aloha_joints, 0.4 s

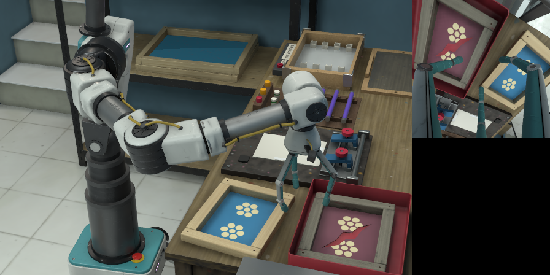R joints 97 53 -77 76 -95 100 32, 642 -330 100, 4 -1 -100, -99 16 -4, 100, tips 0 -56 199, 48 28 200, -49 28 200. Torso joints 249. Camera 725 -1680 1096, -20 83 -52, 98 21 -3
[1.695, 0.918, -1.336, 1.321, -1.662, 1.753, 0.556, 0.57, 0.000, -0.056, 0.199, 0.048, 0.028, 0.200, -0.049, 0.028, 0.200, 0.249]

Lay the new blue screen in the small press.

[1.644, 1.124, -1.303, 1.719, -1.594, 1.766, 0.811, 0.57, 0.000, -0.057, 0.199, 0.049, 0.028, 0.200, -0.049, 0.029, 0.200, 0.249]
